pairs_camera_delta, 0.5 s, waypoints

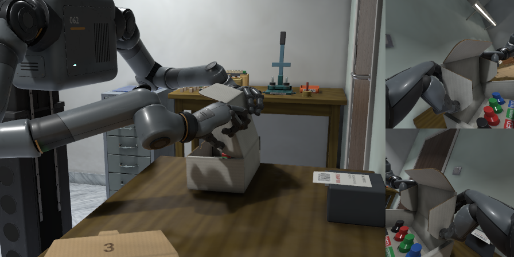R 88 11 1060, 53 49 70, 68 -73 0, 53, tips 17 12 124, 27 82 125, 6 81 125, -13 40 67. L 149 -30 1241, 6 80 -60, -44 56 70, 54, tips 17 -11 123, 27 -81 125, 6 -82 124, -13 -40 67. Base. Camera 1192, -1 -97 -22

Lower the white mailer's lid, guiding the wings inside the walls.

R: position x=-27 y=+3 z=+13 rotation rx=-1.2 ry=+0.4 rz=-3.6 thumb thumb_x=+0 thumb_y=+0 thumb_z=+0 index index_x=+0 index_y=-1 index_z=+0 middle middle_x=+0 middle_y=+1 middle_z=+0 ring ring_x=+0 ring_y=+0 ring_z=+0 | L: position x=-28 y=+2 z=+11 rotation rx=-1.4 ry=+0.7 rz=-3.9 grip=-4 thumb thumb_x=+0 thumb_y=-3 thumb_z=+0 index index_x=+0 index_y=+0 index_z=-1 middle middle_x=+0 middle_y=+0 middle_z=+0 ring ring_x=+0 ring_y=+0 ring_z=+0
